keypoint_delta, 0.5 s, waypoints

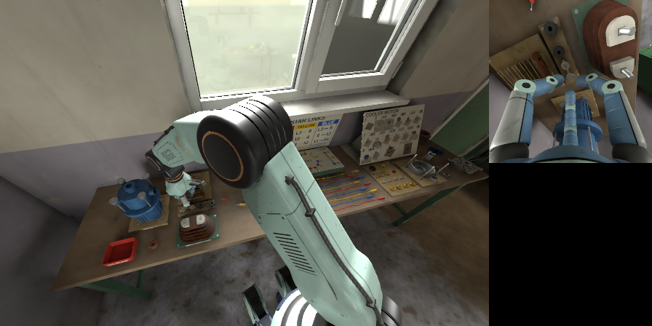R -238 580 362, -1 100 5, -60 4 -80, 22, tips 0 -20 146, 16 9 146, -16 9 146. Base. Head -26 46. Camera 1428, 0 72 70, 100 0 0

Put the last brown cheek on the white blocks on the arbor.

R496535556468495526526502496t500497501i504502501m497502502 B500500500
